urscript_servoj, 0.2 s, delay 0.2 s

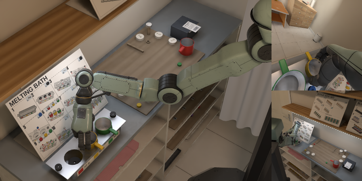R joints 3 44 58 37 -98 -82, 720 87 81, 0 0 -100, 8 100 0, 67, tips 20 13 149, 31 99 150, 8 98 150, -14 52 67. Torso joints 704. Base. Camera 479 1080 1422, 3 -69 -72, -100 -4 0
servoj([0.0550, 0.7631, 1.0049, 0.6481, -1.7117, -1.4286])
rq_move(107)
set_thumb([0.020, 0.013, 0.149])
set_index([0.031, 0.099, 0.150])
set_middle([0.008, 0.098, 0.150])
set_ring([-0.014, 0.052, 0.067])
set_torso([0.704])
set_base([0.000, 0.000, 0.0000])

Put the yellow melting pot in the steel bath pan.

servoj([0.0551, 0.7632, 1.0038, 0.6475, -1.7119, -1.4290])
rq_move(72)
set_thumb([0.020, 0.003, 0.149])
set_index([0.031, 0.108, 0.150])
set_middle([0.008, 0.109, 0.150])
set_ring([-0.014, 0.050, 0.072])
set_base([0.000, 0.000, -0.0004])
